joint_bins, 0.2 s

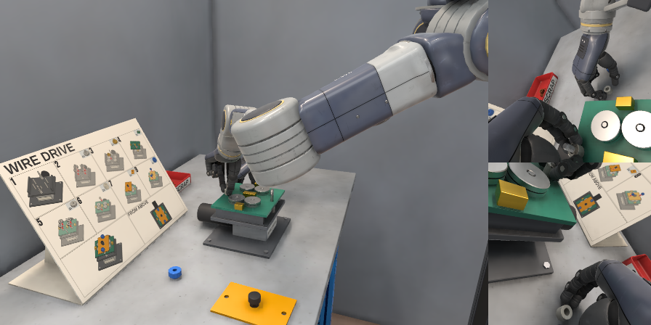R joints 46 47 -85 66 67 -44 -32, 557 -162 16, 0 0 -100, 71 71 0, 27, tips 15 26 124, 23 68 125, 7 68 125, -10 40 66, -22 39 59. L joints 29 65 -96 82 58 -41 10, 537 0 115, 6 -2 -100, -64 77 -6, 7, tips 15 -35 123, 25 -58 125, 7 -57 125, -10 -43 56, -22 -42 51. Torso joints 681. Base. Camera 190 797 486, 34 -88 -33, -93 -35 0

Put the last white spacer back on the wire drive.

127 128 128 128 128 128 129 32 128 133 128 128 120 128 128 120 128 128 128 128 128 128 128 128 128 128 128 128 128 128 0 127 143 134 130 117 132 128 121 131 128 128 128 128 128 128 128 128 128 128
